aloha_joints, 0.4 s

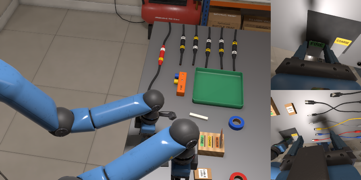R joints -29 54 57 0 -111 29, 625 89 1080, 0 0 -100, 0 -100 0, 94. L joints 18 21 78 -2 -108 165, 508 367 880, -14 -1 -99, 6 -100 0, 58. Torso joints 744. Camera 552 -469 2062, -6 67 -74, 100 8 -1
[0.321, 0.372, 1.366, -0.039, -1.877, 2.874, 0.62, -0.509, 0.941, 0.994, 0.000, -1.934, 0.509, 1.00, 0.744]

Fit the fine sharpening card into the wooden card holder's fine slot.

[0.321, 0.365, 1.375, -0.040, -1.871, 2.874, 0.56, -0.509, 0.942, 0.991, 0.000, -1.934, 0.509, 1.00, 0.744]
